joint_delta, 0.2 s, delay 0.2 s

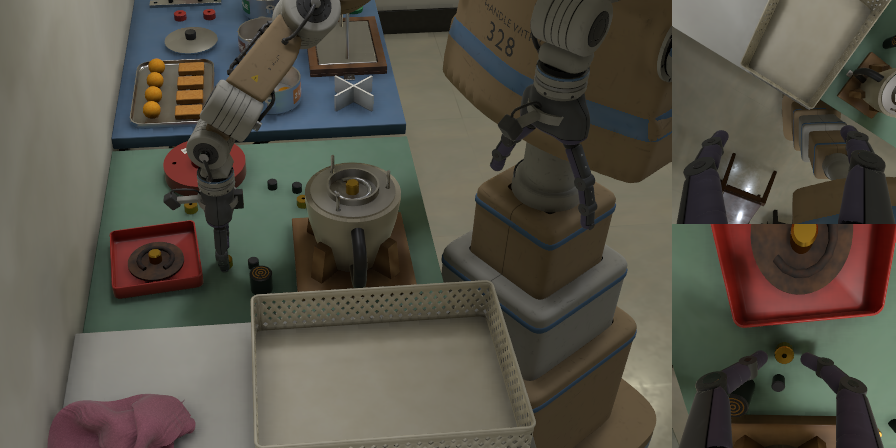R joints 83 4 -134 32 -55 31 -105, 515 -266 30, 0 0 -100, -56 -83 0, 38, tips 0 -27 146, 0 27 147. L joints 149 27 -119 114 -70 46 -98, 332 223 381, 0 0 -100, 0 -100 0, 126, tips 0 75 146, 0 -74 147. Torso joints 480. Base. Camera 1102 774 1103, -47 -59 -65, -78 63 0

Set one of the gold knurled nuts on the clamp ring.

R474480466455526529509485t500509500i500492500 B500500500
